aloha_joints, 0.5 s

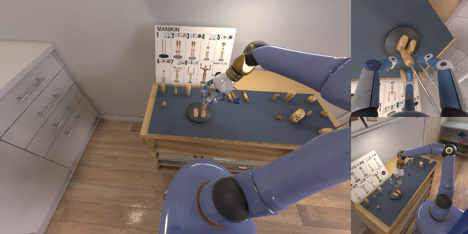R joints -107 -35 -94 108 -9 65 -78, 446 52 113, -2 45 -89, -3 89 45, 40, tips 0 -28 147, 24 14 147, -24 14 147. Torso joints 369. Base. Camera 12 157 582, 57 5 -82, 9 -100 0
[-1.874, -0.603, -1.646, 1.888, -0.152, 1.128, -1.355, 0.28, 0.000, -0.028, 0.147, 0.024, 0.014, 0.147, -0.024, 0.014, 0.147, 0.369, 0.000, 0.000, 0.000]

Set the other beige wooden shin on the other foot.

[-1.860, -0.503, -1.538, 1.604, -0.061, 1.428, -1.304, 0.28, 0.000, -0.027, 0.147, 0.025, 0.014, 0.147, -0.025, 0.014, 0.147, 0.370, 0.000, 0.000, -0.001]
